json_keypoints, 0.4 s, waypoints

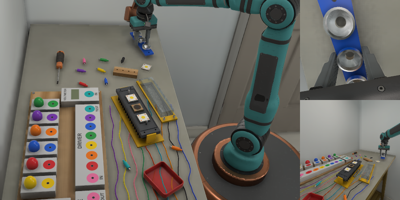R 519 -375 32, 0 0 -100, 96 27 0, 40. Camera 772 1084 971, -17 -74 -65, -99 13 10
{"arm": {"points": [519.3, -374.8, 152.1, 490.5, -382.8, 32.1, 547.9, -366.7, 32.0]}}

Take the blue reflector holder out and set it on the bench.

{"arm": {"points": [520.0, -373.2, 152.0, 496.1, -380.0, 32.0, 543.9, -366.6, 32.0]}}
